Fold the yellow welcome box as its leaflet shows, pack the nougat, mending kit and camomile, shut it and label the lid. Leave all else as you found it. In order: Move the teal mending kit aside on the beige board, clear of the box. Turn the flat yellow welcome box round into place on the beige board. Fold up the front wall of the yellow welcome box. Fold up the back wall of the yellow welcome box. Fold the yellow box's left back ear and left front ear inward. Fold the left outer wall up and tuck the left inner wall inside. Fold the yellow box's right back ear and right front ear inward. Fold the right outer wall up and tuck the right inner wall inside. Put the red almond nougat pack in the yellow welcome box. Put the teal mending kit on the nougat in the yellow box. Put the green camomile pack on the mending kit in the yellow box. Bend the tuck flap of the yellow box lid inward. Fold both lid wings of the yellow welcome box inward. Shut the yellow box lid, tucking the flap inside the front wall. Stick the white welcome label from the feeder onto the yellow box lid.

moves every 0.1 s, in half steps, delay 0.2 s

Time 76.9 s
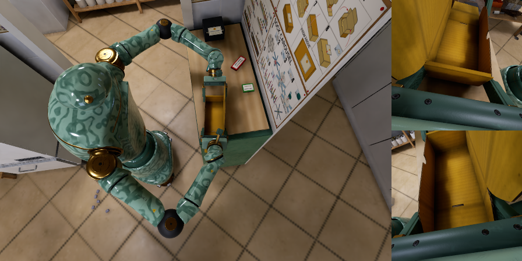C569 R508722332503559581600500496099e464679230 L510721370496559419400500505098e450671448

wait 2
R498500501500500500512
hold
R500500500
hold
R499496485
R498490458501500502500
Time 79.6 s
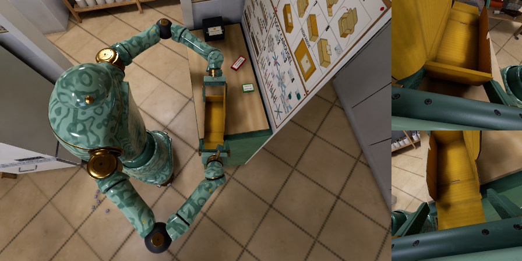C569 R507719316503557582600501496110e455678220 L510721371496559420400500504098e450671448

hold
R497498499500500500478
hold
hold
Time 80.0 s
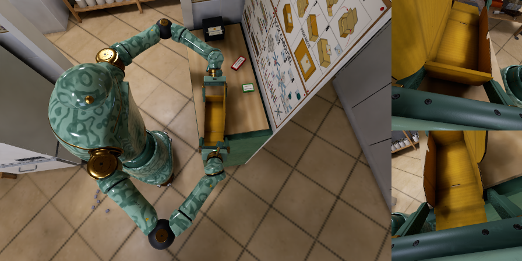C569 R507721319503556583600501495110e457679221 L510721370496559420400500504098e450671448

hold
R500498500500500500490
R499498503500500500490
R498498505500500500490
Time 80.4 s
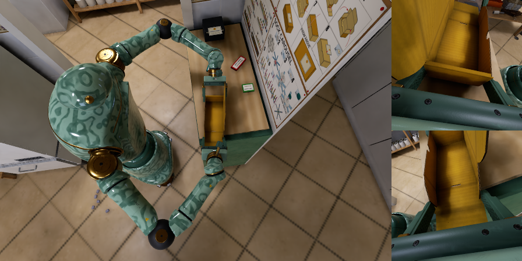C569 R507721319503556583600501496079e457678221 L510721370496559420400500505098e450671448

R499496510502500499490
R500494513502500499490
R500494521500500500464
R500494525500500500465
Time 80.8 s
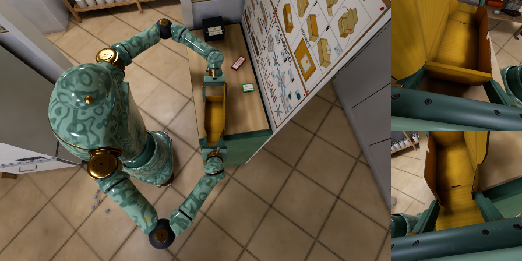C569 R507720320503556583600501495069e457679222 L510721371496559419400500504098e450671448

R500494530
R501496536500500500507
R501500540504500498500
R500504541506500499510
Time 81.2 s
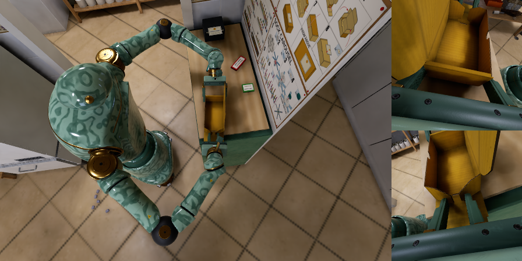C569 R507719325503556583600501496032e460679224 L510721371496559420400500504098e450671448

R499506532507500501500
R499504523506500499518
R499502514
R499500507
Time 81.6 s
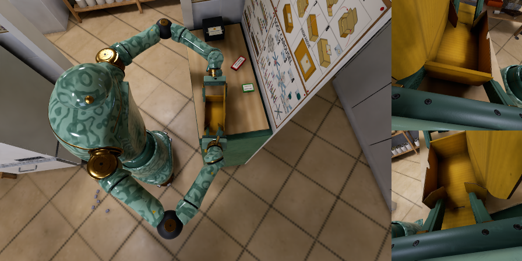C569 R508720333503553585600501496047e463681229 L510721371496559420400500504098e450671448

hold
R498500501500500500490
R499498498
R499498494500500500490
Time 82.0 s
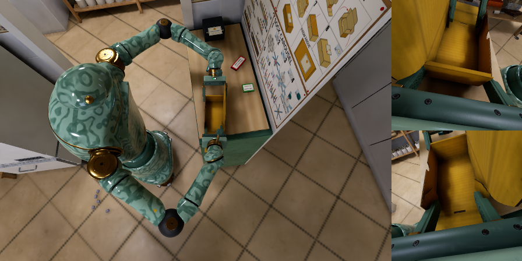C569 R508720335504552586600500496064e464682230 L510721371496559420400500504098e450671448

R498498480498500501500
R496500468496500500493
R497500461493500499495
R496504459491500500500
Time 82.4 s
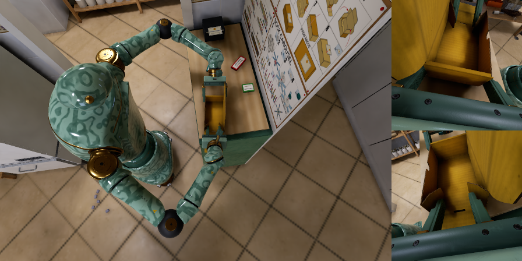C569 R508720332503552585600501496039e462681228 L510721370496559420400500504098e450671448

R498508471
R498512488e494496494
R499508498
hold
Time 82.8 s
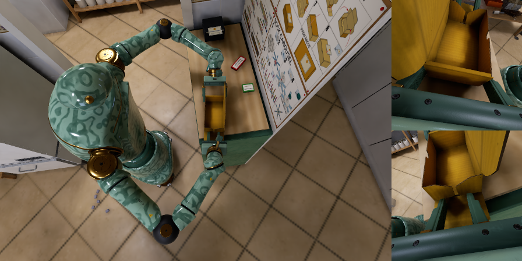C569 R507721325504556583600500496039e460679225 L510721370496559420400500504098e450671448

hold
hold
hold
hold
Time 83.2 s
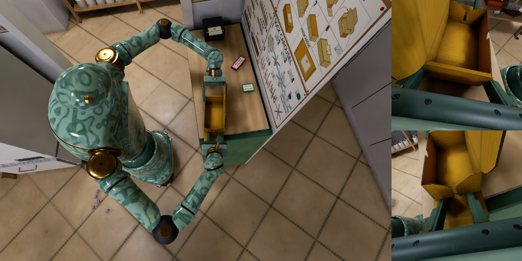C569 R507722325504555583600500496041e460679225 L510721370497559420400500504098e450671448

R496492468496500502490
R496480434496500502478
R497480415
R495494412498500501467
R494504410
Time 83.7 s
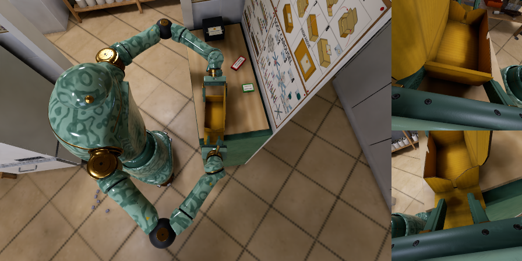C569 R507720319504557582600500495041e456678221 L510721371496559419400500504098e450671448

R494514414
R496542446
R497566486
R500552530
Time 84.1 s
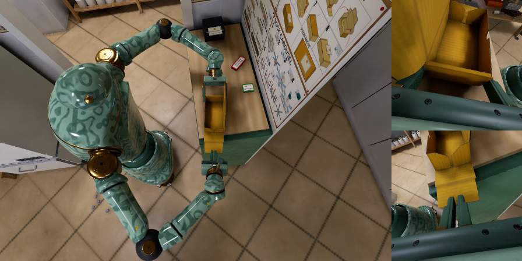C569 R506721298504557582600500495005e446678212 L510721370496559420400500504098e450671448

R501516556e530506522
R501486547
R500462525499502503509
R503432510498518517500
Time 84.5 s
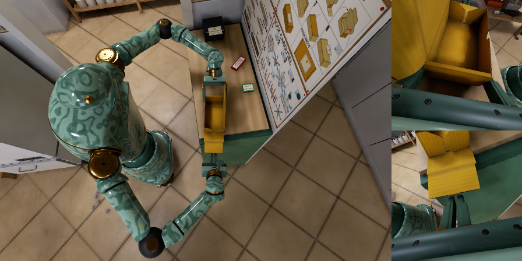C569 R506730305503558582600501496005e450680216 L510721371496559420400500505098e450671448

R508410502495538532518
R512418514493548542500
R514442531496550548516
R516462546499554548500
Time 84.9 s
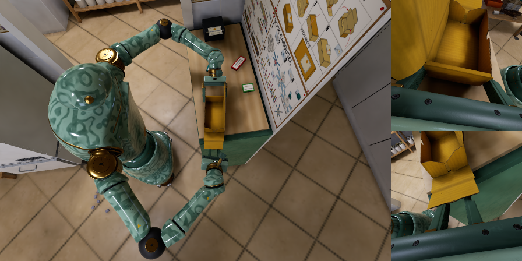C569 R507717307507559580598513482032e450674215 L510721370496559419400500505098e450671448

R510476552500556546507
R504488557500552541500e535466531
R501498556498546535500
R501504552493536520500
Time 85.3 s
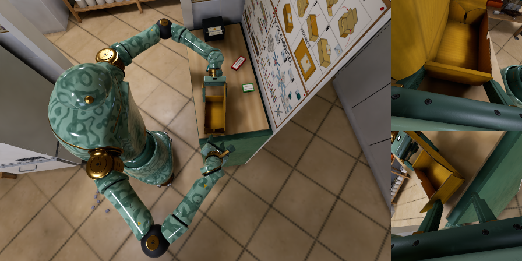C569 R510708315516565575574543448055e455668219 L510721371496559419400500504098e450671448

R500506546486526508500
R499504537479518495500
R500502530472512486495
R501502522461504478500
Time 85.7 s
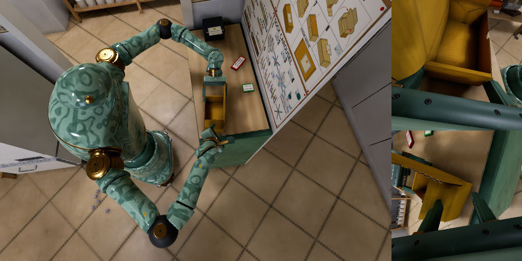C569 R510709326524571566550550429055e463661227 L510721371496559419400500505098e450671448

R501504515453500476500
R499512507446500477500
R497518499442500481500e526432598
R496522497441494489500e519438601
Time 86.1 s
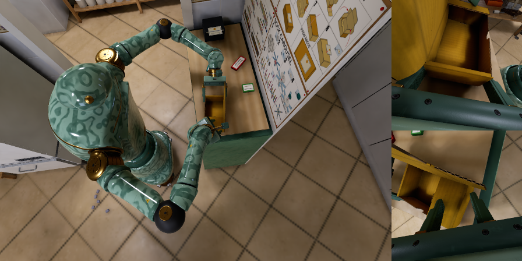C569 R511710332539582541552517416050e471647244 L510721371496560420400500505098e450671448

R497522499442488493496e513448604
R497524495445486496500
R500518491451488497500 L500498500
R498508483465492498500
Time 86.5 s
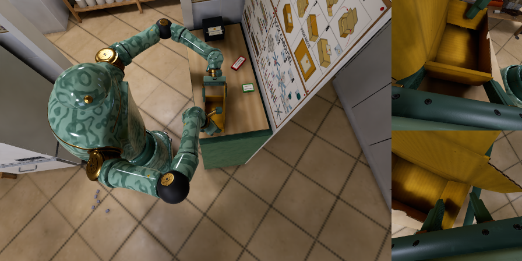C569 R510714332545589511556482419046e474638260 L509721370497559420400500504098e450671448

R498496479479494500500
R497492474
R498488479494498501500
R497480490490494499500
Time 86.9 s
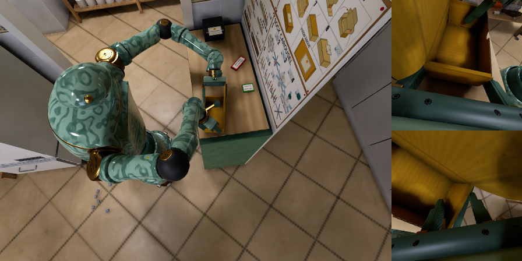C569 R510716330546588492560462430047e474633272 L509721370497559419400500504098e450671448

R495472503482486496496
R496480509471472497500
R499494507462464502500
R500500500460460506500
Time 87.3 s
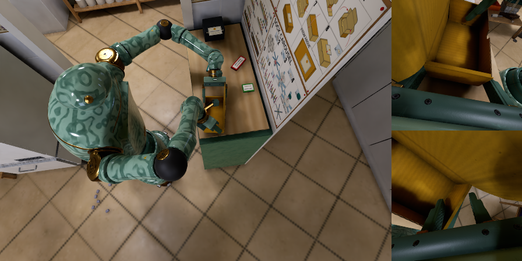C569 R510712329548587489563457436044e472630273 L509721369496557418400500505098e450672448

R497496495464464508500
R495496491477478508500
R496498493488490504500
R498500492
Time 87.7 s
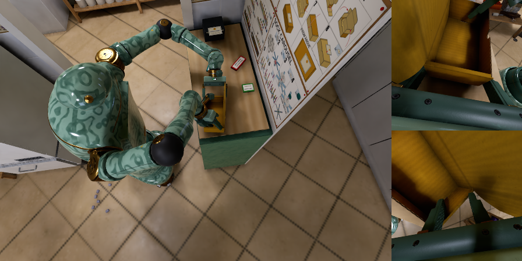C569 R510711330551584480577445468045e470626282 L509721369496558419400499504098e450671448

hold
R498502492
R498510492
R497520490
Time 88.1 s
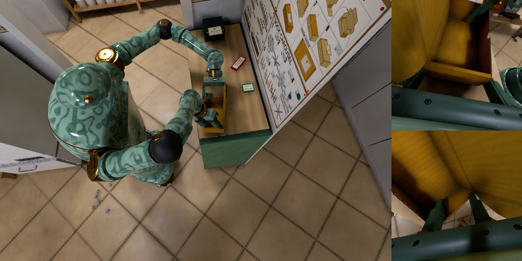C569 R510711330551583479579445473045e470626283 L509721369496558418400499504098e450672448

R497528490
R496530493499502503500
R497524495504510500500
R498522496509520500500
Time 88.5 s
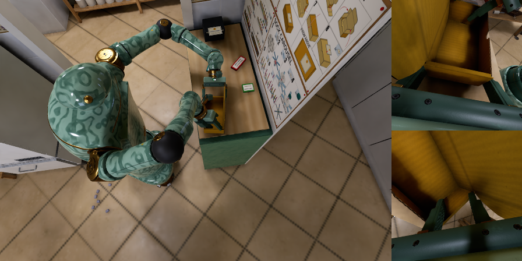C569 R510714330552583479579444473045e471628284 L509721369497560420400500504098e450671448

R498520496508516502500
R497520495503508505500
hold
hold
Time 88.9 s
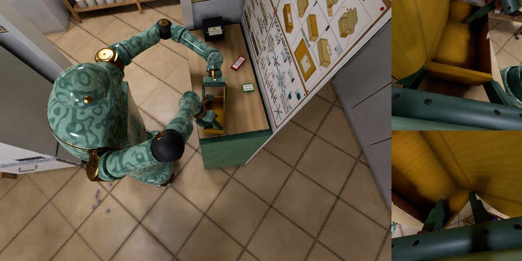C569 R510714331553582478573443464045e471628285 L509721369497559420400500504098e450671448

R496526493
R496530493
hold
R496530493
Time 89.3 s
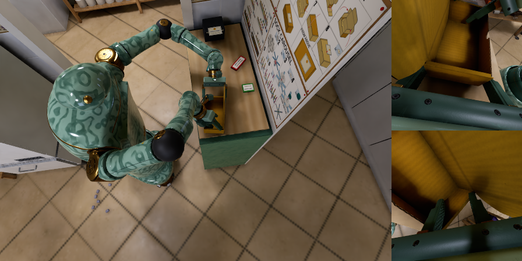C569 R510715331554581477573442464046e471628285 L509721369497560420400500504098e450671448

hold
hold
R496508500529516507500
R497488506553528505504
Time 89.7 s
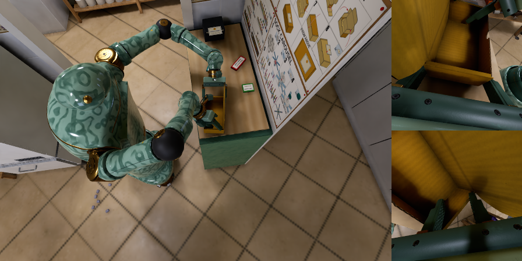C569 R510715331554581477572441464046e471629286 L509721369497560420400500504098e450671448

R495472503555526509500
R496458500546512509500
R493458495530480509500
R492464489519450506509
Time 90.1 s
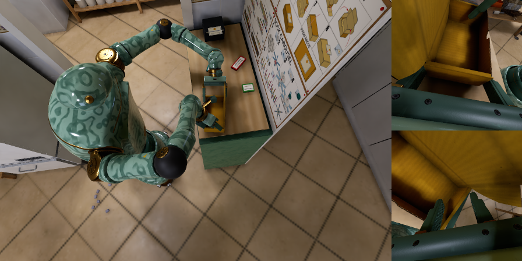C569 R510710332550586495567458439050e472630273 L510721371496559419400500504098e450671448

R483478477513436502500e473516392
R474494469514434501509e468528390
R468502463514434501500
R470506462518436504520
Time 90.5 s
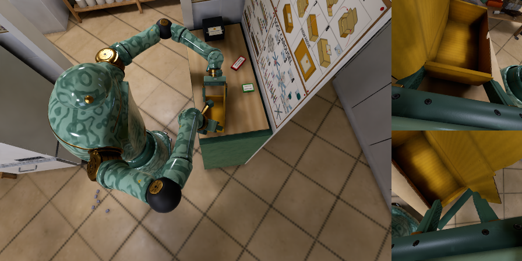C569 R507704327542587527588468466068e466634246 L510721370496559420400500504098e450671448

R485520465529450512500
R502536467543468520522
R516546466553482526500
R520546466556488529500
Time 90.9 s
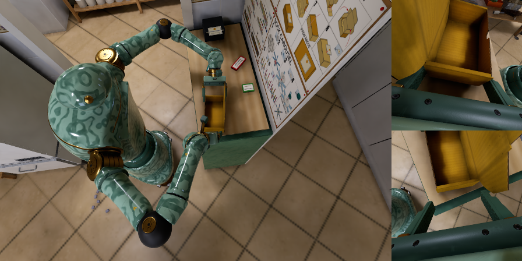C569 R503708320522580556597478494110e459649226 L510721370497559420400500504098e450671448

R515528478537494518500
R505510493515498506500
hold
hold
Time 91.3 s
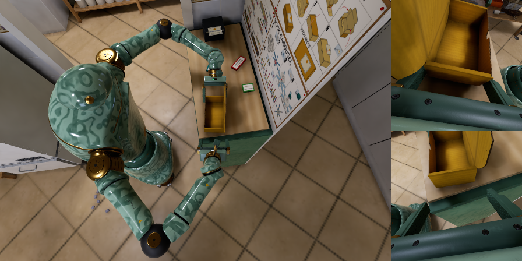C569 R507714314509564576600492496110e456664220 L510721370496559420400500504098e450671448

hold
hold
hold
R498500501
hold
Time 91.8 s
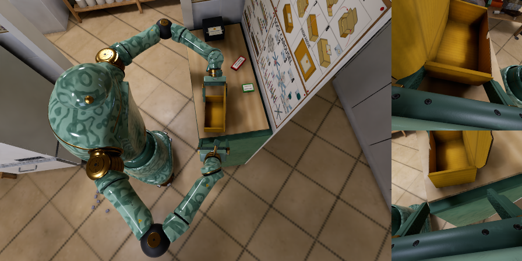C569 R507714315509564576600492496110e456664219 L510721370496559420400500504098e450671448

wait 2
R472474461483502493500 L498500501500500500513
R445448423466504487500
R431434406459504483500 L497498499
R431436406456504483500 L498496505
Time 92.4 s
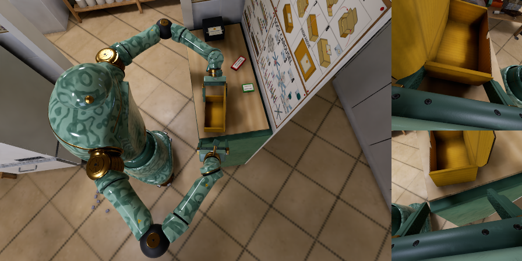C569 R505713312510567573599490496110e453662218 L510721370496559419400500505100e450671448

R433438406455504484500 L506490545503500501500
R437442413458504486500 L514480585507496501500
R459462445473502492500 L533476603513480502500
R484486479487502498500 L552478599517464507500
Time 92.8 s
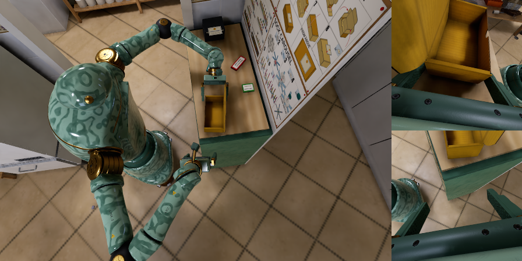C569 R491700292522584550597476497110e435656207 L510720374496560420400500504110e449671449

L568480595520454507500
L574482594521450509500e497462499
R497498499 L574480594521448509500
L576480593521448509500
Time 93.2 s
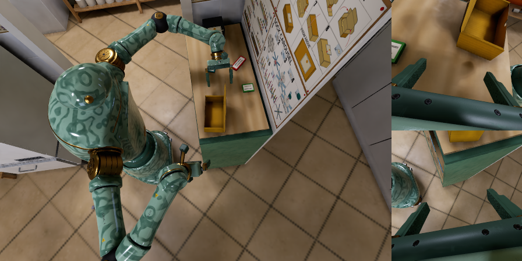C569 R486695285527588539596472499110e430657205 L520716395511568428402497482110e445665453

L575482592520450507500
L577482595523448508500
L578480594523448508500
L573480588522450506500
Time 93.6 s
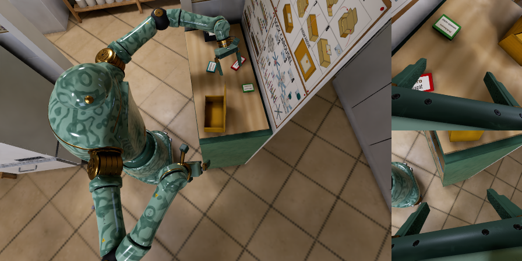C569 R485695285526588539596472499110e430656205 L537711418531580449418495443110e450658448

L546488555514468504500
hold
L504500503
hold
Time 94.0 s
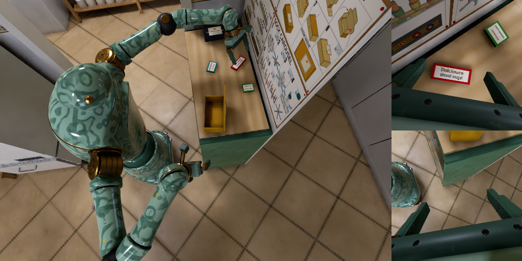C569 R486695285526588539596472499110e430656205 L549708432538586467436499423110e456658438

hold
hold
hold
hold
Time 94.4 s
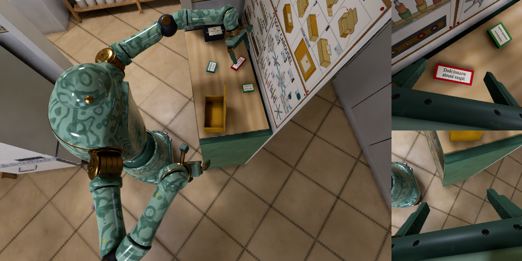C569 R485695285526588539596472499110e430656205 L550708432539587468437500422110e457658438

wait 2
L496520500
L492542502
R498498501 L492554502
L492552502
